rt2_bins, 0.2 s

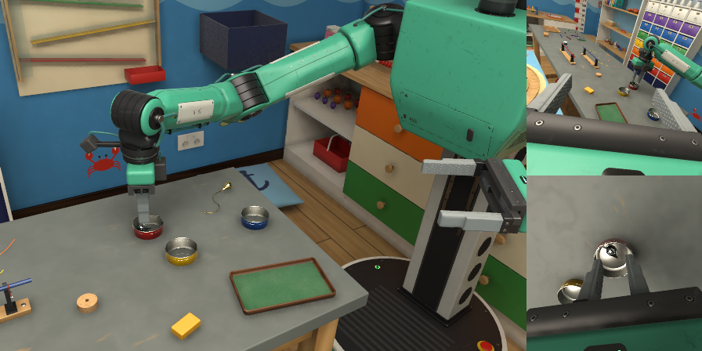R 764 -214 827, 1 1 -100, -45 -89 -1, 30. L 530 239 1046, 73 -68 -7, -67 -73 7, 110. Camera 1083 517 1386, -55 -66 -51, -79 61 7

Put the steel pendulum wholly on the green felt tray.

0 128 129 126 123 122 139 204 128 128 128 128 128 128 0
